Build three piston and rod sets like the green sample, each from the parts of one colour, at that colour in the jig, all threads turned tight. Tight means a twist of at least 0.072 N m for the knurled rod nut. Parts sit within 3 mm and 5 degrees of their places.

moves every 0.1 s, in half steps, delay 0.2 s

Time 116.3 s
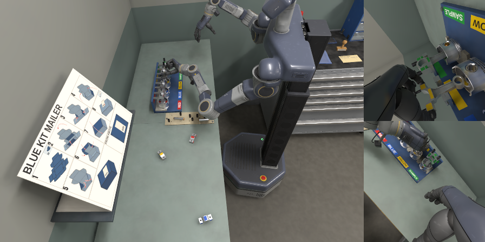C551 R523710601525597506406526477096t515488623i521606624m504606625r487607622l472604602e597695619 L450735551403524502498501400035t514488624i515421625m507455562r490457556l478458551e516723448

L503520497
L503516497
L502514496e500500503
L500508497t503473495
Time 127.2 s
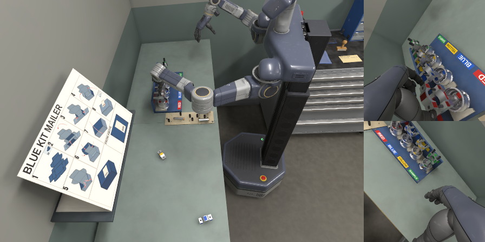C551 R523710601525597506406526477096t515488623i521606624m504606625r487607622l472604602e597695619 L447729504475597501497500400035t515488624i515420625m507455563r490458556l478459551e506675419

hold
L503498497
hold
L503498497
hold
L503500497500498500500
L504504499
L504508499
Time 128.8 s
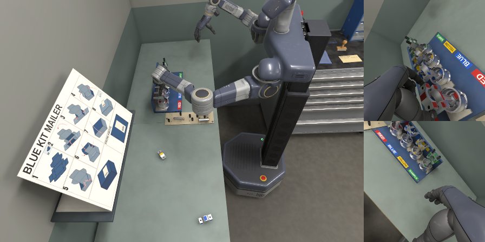C551 R523710601525597506406526477096t515488623i521606624m504606625r487607622l472604602e597695619 L447733504475597501498500400035t515488624i515420625m507455563r490458556l478459551e506677418

L502514499e498506504
Re497496500 L500518497e498504507
L500518497
hold
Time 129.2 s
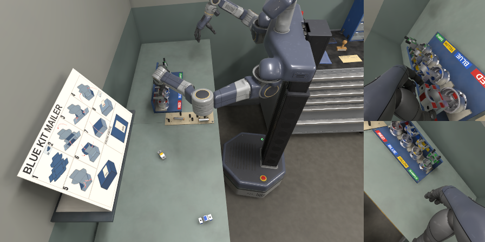C551 R523710601525597506406526477096t515488623i521606624m504606625r487607622l472604602e597695619 L448734504475597501498501400035t514488624i514421625m507455563r490457556l478459551e506678418

hold
hold
L503498497
hold
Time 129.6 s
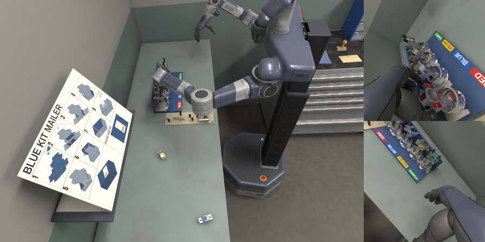C551 R523710601525597506406526477096t515488623i521606624m504606625r487607622l472604602e597695619 L447736504475597501498500400035t514488624i515421625m507455563r490457556l478459551e506678419

Lt501491499i501508499
Lt500499500i500501500
Lt500501500i500499500
Lt500503500i500498500
Lt500504500i500497500
Lt500507500i500492500m500501502r500501502l500501501
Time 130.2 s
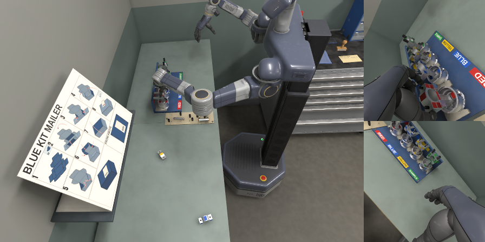C551 R523710601525597506406526477096t515488623i521606624m504606625r487607622l472604602e597695619 L447736504475597501498500400038t514490624i515419625m507455563r490457556l478459551e506678419

Lt500505500m500501506r500502503l500501503
Lr500503505
Lt501500500m500500506r500501506l501501505
Lm500500506
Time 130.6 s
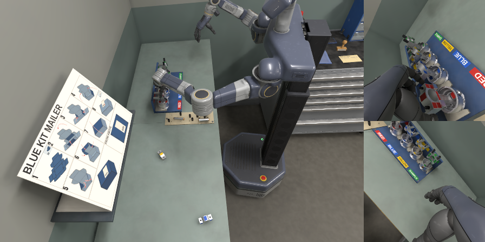C551 R523710601525597506406526477096t515488623i521606624m504606625r487607622l472604602e597695619 L448736504475597501498500400046t514496624i515412625m507456565r490458558l478459552e506678419

Lr500500504l500500503
Ll500500502
Lr500500502l500500502
Lr500500501
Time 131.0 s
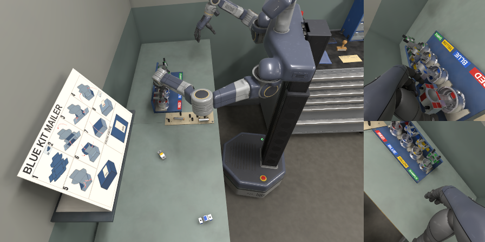C551 R523710601525597506406526477096t515488623i521606624m504606625r487607622l472604602e597695619 L448736504475597501498500400047t515496624i515411625m507457574r490460565l478460558e506678419

hold
Ll501501501e498514501
Le500534503
Le501548502
L502498499e501554507
Le502558511
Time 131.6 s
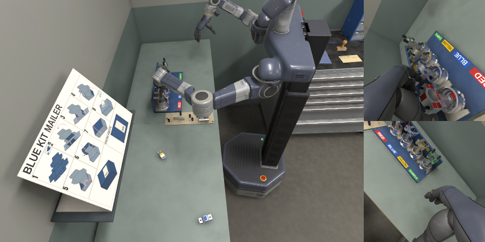C551 R523710601525597506406526477096t515488623i521606624m504606625r487607622l472604602e597695619 L448736504475597501498500400047t515496624i515411625m507457574r490460566l479461560e506682418

Le505558514
Le506558519
Le507556523
Le507550526
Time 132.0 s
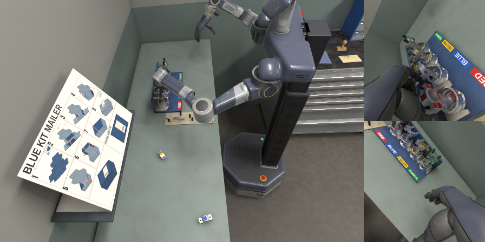C551 R523710601525597506406526477096t515488623i521606624m504606625r487607622l472604602e597695619 L447736504475597501498500400047t515496624i515411625m507457574r490460566l479461560e507694420

Le507546529
Le508546533
Le510544536
L502498499e510538539
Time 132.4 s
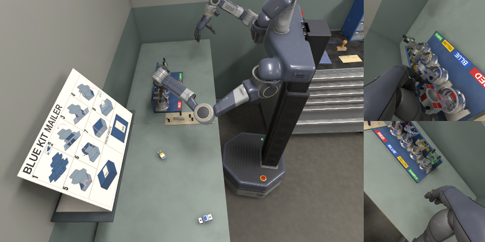C551 R523710601525597506406526477096t515488623i521606624m504606625r487607622l472604602e597695619 L448736504475597501498500400047t515496624i515411625m507457574r490460566l479461560e509705425

L504490499e507528536
L510468496e500508518
L520452483500496500500e498494491
L535462443500482500500
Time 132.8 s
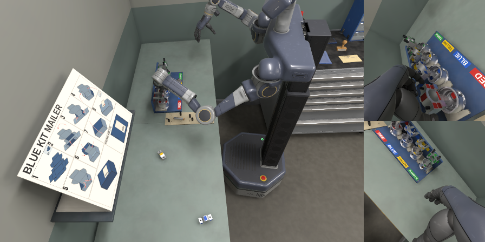C551 R523710601525597506406526477096t515488623i521606624m504606625r487607622l472604602e597695619 L448736504475597501498500400047t515496624i515411625m507457574r490460566l479461560e511714432

L547484405500470500500
L553498387500466500500
L552504383500466500500
L552508383499464498500e567544436
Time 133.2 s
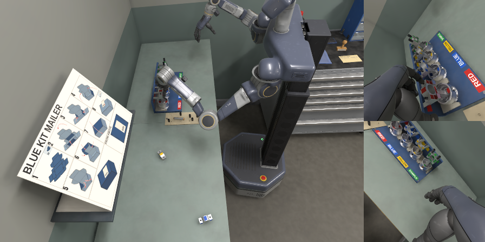C551 R523710601525597506406526477096t515488623i521606624m504606625r487607622l472604602e597695619 L454729493475597498510500401047t515496624i515411625m507457574r490460566l479461560e515718424

L552508386500464497500e569534437
L552508386499464498500e573534447
L552508383499464498500e575536461
L552508383499464498500e576536471
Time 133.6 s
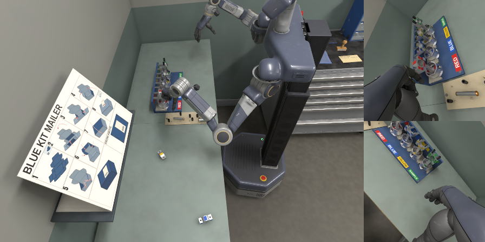C551 R523710601525597506406526477096t515488623i521606624m504606625r487607622l472604602e597695619 L465730468476597492536501407047t515496624i515411625m507457574r490460566l479461560e530728409

L552508383499464498500e574532478
L549508383499462498500
L545510381499462498500
L541514379499464498500
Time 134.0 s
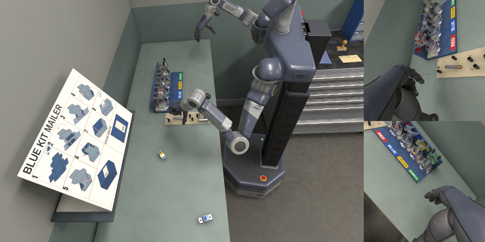C551 R523710601525597506406526477096t515488623i521606624m504606625r487607622l472604602e597695619 L476732442480597485560500420047t515496624i515411625m507457574r490460566l479461560e547736403

L538516379499464498500
L534516378500462500500
L531520377500462500500
L527522378499462498500e536504498
